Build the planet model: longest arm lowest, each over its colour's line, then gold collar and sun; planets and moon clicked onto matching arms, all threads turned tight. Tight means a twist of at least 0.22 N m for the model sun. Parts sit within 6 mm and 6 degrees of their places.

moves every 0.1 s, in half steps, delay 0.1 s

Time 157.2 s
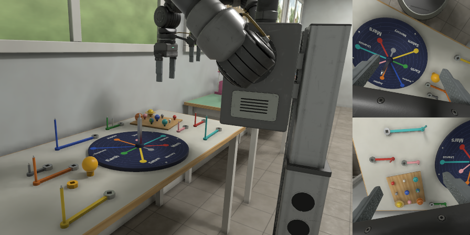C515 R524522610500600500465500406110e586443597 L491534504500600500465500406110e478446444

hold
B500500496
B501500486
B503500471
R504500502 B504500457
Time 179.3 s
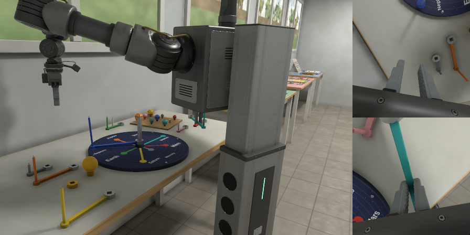C515 R529598588500600500593500536011e560503634 L382564517500600500539500408026e398481460

R415450463500400500500e428454458
R416450461500398500500e434454456
R416448461498398501500e439456452
R417448463498400501500e444452449
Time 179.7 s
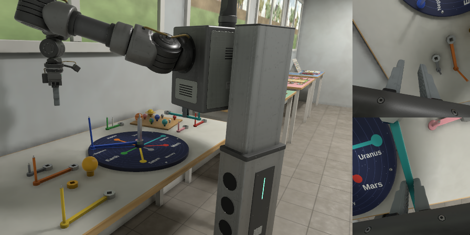C515 R512588580501600500548499588011e545493626 L382564517500600500539500408026e398481460

R417450463500400500500
R416450461501398502500
R416450461498398501500
R417450463498400501500
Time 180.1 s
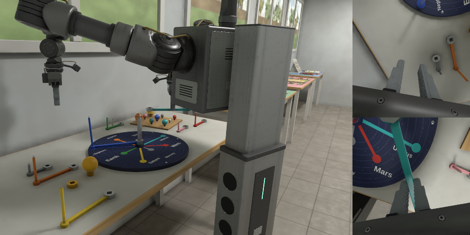C515 R496578572501600501481500598011e533484615 L382564517500600500539500408026e398481460

R421454465498402501500
R432470470500416503500
R443488475500430503500
R461504483501452502500
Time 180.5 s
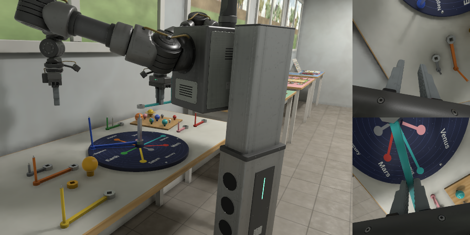C515 R480570565501600500423500564011e523476601 L382564517500600500539500408026e398481460

R479512491500474500500
R492510496500490500500
R499504498498496501500
Re502494499
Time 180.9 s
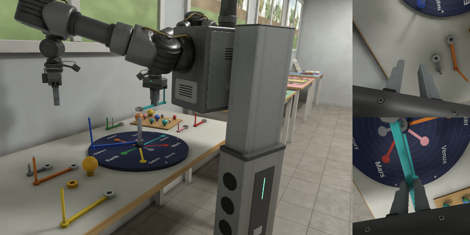C515 R477572564501600501416500554011e521477598 L382564517500600500539500408026e398481460

hold
hold
hold
R501516502
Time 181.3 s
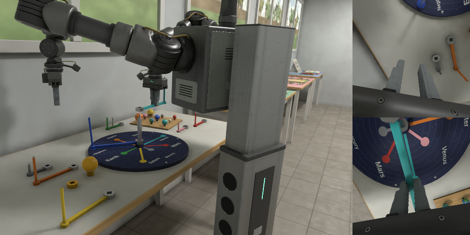C515 R477572563500600500416500554011e521476598 L382564517500600500539500408026e398481460

R503532500
R502546499
R499550498
R500556500
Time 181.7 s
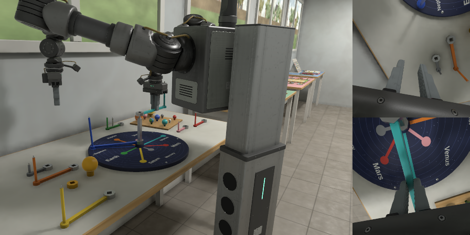C515 R477580564501600500416500554011e519482598 L382564517500600500539500408026e398481460

R500564500
R500578500
R500590500
R502584499
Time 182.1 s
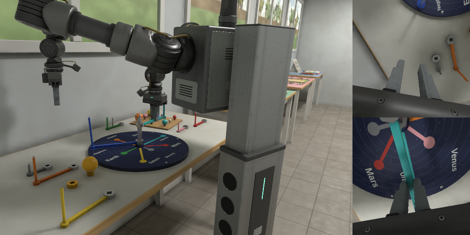C515 R477595564501600500416500554011e516494598 L382564517500600500539500408026e398481460

R502570499
R500550500
R500530500
R502514499e502520506
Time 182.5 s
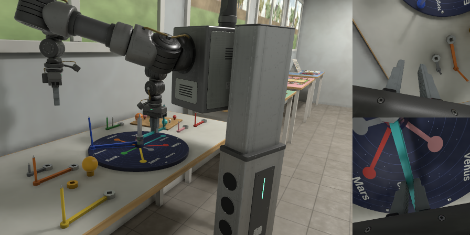C515 R477606564500600500416500554011e514501597 L382564517500600500539500408026e398481460

hold
hold
hold
hold
R500500500500500500515
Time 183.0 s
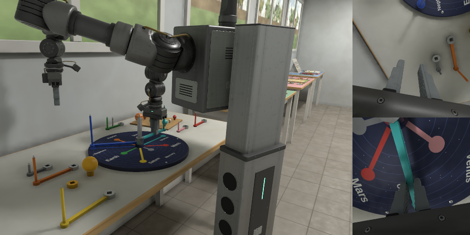C515 R477607564500600500416500554011e515504598 L382564517500600500539500408026e398481460

hold
hold
hold
R501486502
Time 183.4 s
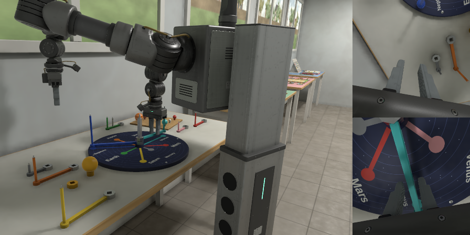C515 R477607564500600500416500554026e515504598 L382564517500600500539500408026e398481460

R502466503
R509434509
R517408517
R528388529
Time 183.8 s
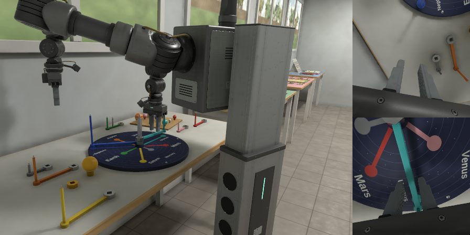C515 R477601564500600500416500554026e516499599 L382564517500600500539500408026e398481460

R537382538
R547390545
R555404557
R568436567
